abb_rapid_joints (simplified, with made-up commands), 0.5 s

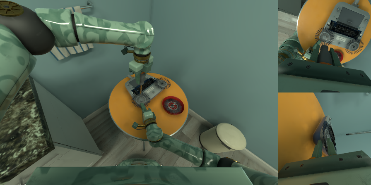R joints 17 22 -65 104 -41 -57 7, 454 -21 803, 93 28 -24, 23 5 97, 17. L joints 114 5 -108 79 135 -93 144, 506 -8 992, 1 2 -100, 73 -68 -1, 32. Torso joints 306. Base. Head 0 52. Camera 154 0 1334, 61 0 -79, 0 -100 0
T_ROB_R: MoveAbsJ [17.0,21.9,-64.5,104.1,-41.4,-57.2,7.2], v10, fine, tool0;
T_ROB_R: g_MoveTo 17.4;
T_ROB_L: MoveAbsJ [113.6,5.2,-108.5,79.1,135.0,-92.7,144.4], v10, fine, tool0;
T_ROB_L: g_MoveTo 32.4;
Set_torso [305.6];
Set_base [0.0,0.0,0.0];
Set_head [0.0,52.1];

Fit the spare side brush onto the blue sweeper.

T_ROB_R: MoveAbsJ [14.9,23.3,-64.6,107.1,-41.8,-58.3,6.8], v30, fine, tool0;
T_ROB_R: g_MoveTo 17.3;
T_ROB_L: g_MoveTo 0.0;
